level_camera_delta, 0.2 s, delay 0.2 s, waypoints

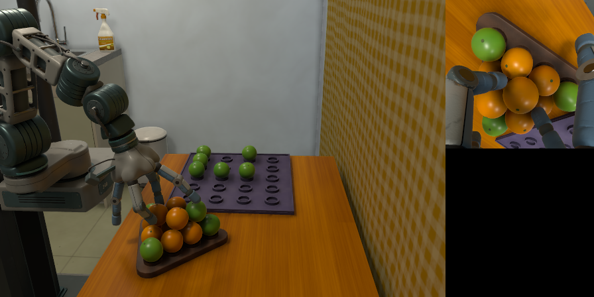R -169 482 842, 31 95 -3, 9 0 100, 53, tips 0 -35 157, 99 0 155, 0 36 157, -99 0 155. Base. Camera 580, -1 37 93, 100 3 0

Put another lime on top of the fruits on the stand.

R500492500500500500505t500496500i523500485m500502500r476500484 B500500500
